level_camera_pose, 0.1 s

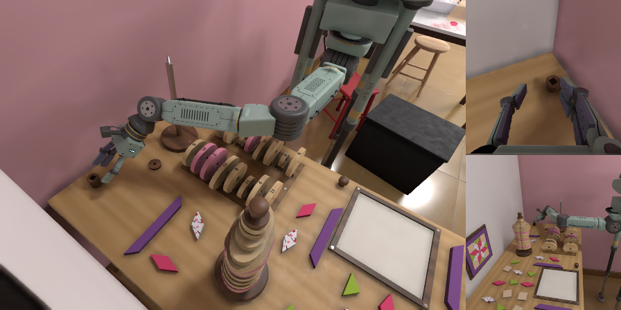R -349 625 460, -64 67 -37, -50 0 87, 60. Base. Camera 695, 4 76 65, 100 -6 0
R413656365436567463450500587060 B500500500

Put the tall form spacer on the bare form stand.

R410657368436567463450500587060
